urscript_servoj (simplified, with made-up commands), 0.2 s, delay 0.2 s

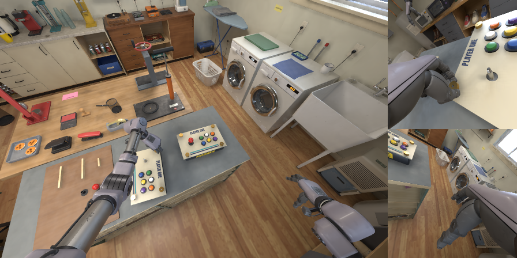R joints -30 65 126 28 -50 44, 398 -420 193, 0 0 -100, 100 0 0, 96, tips 15 -12 123, 26 105 124, 5 106 125, -16 106 122, -40 102 103. L joints 34 16 58 48 -105 -107, 510 323 72, 1 0 -100, 24 97 1, 17, tips 16 -31 124, 22 -62 125, 5 -63 125, -12 -42 56, -28 -40 51. Torso joints 775. Base. Head 11 57. Camera 228 14 855, 53 11 -84, 20 -98 0
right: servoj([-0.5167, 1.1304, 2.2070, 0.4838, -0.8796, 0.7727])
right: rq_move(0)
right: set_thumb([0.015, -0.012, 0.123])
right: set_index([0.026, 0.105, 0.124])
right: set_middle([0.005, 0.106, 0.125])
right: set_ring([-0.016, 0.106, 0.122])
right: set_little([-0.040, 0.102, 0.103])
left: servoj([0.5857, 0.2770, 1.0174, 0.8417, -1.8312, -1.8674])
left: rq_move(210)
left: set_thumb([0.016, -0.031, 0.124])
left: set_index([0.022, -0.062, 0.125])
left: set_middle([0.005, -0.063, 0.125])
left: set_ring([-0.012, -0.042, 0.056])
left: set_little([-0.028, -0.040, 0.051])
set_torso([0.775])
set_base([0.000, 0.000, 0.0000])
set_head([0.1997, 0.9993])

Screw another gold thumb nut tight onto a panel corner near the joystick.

right: servoj([-0.5188, 1.1378, 2.2067, 0.4861, -0.8756, 0.7783])
left: servoj([0.8716, 0.1540, 0.4885, 0.4506, -1.9079, -2.5405])
left: rq_move(249)
left: set_thumb([0.017, -0.058, 0.114])
left: set_index([0.021, -0.050, 0.121])
left: set_middle([0.005, -0.049, 0.118])
left: set_ring([-0.012, -0.043, 0.056])
left: set_little([-0.027, -0.040, 0.051])
set_head([0.1974, 0.9998])
